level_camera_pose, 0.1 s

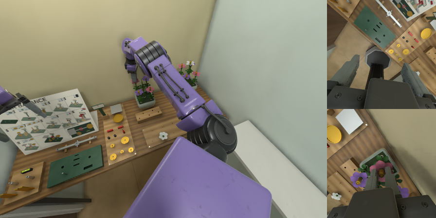R -196 508 653, -9 100 0, 3 0 100, 18. L -443 325 190, 0 100 0, 57 0 82, 94. Base. Head -55 52. Camera 730, 0 79 61, 100 0 0
R451627413491600500503500600018 L389581298500600500557500582094 B500500500 E500500

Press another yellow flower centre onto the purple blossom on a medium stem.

R451623413491600500503500600026 L389581297 E501500
